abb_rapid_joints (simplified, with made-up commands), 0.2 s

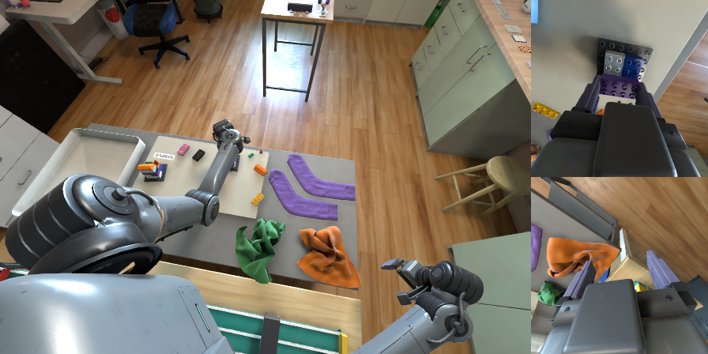R joints 20 -7 8 87 -31 -108 25, 530 -210 194, 0 0 -100, 0 -100 0, 94. L joints 15 8 39 70 47 -85 52, 373 569 63, -1 0 -100, 67 75 0, 62. Torso joints 558. Base. Head 53 64. Camera 197 50 910, 26 35 -90, 80 -60 0
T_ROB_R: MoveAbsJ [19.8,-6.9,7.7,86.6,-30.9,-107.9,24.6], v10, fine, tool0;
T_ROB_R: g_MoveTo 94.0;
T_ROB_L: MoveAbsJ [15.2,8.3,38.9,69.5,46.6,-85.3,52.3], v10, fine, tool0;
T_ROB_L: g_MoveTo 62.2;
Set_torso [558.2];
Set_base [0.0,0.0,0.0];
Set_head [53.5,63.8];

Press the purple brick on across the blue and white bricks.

T_ROB_L: MoveAbsJ [15.4,8.3,39.2,69.2,46.3,-84.9,52.2], v10, fine, tool0;
T_ROB_L: g_MoveTo 49.4;
Set_base [-0.1,0.0,0.0];
